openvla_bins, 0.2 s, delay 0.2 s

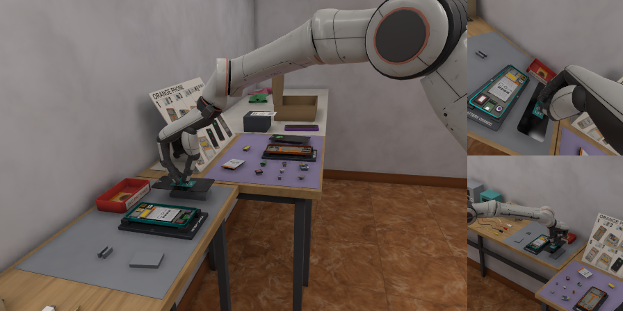R -138 56 828, 3 93 37, -96 -7 26, 0, tips 22 57 176, 34 75 178, 9 75 177, -14 59 82, -31 58 74. Camera 409, -5 -93 -35

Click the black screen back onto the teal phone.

118 140 100 127 130 128 0 128 128 128 128 128 128 128 128 128 128 128 128 128 128 128
